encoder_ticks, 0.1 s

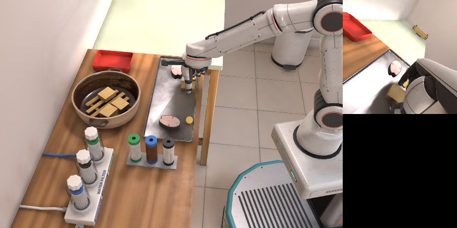R joints 26 12 116 -64 62 89, 465 -340 32, 0 -1 -100, -21 -98 0, 34, tips 21 27 177, 22 105 178, 9 62 106, -14 57 94, -30 55 84. Torso joints 443. Base. Camera 748 704 1048, -14 -65 -74, -98 19 1
2348,2181,3367,1319,2750,3062,34,21,27,177,22,105,178,9,62,106,-14,57,94,-30,55,84,443,0,0,2048

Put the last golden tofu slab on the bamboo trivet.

2348,2187,3369,1316,2743,3073,34,21,27,177,22,105,178,9,62,106,-14,57,94,-30,56,84,443,0,0,2048
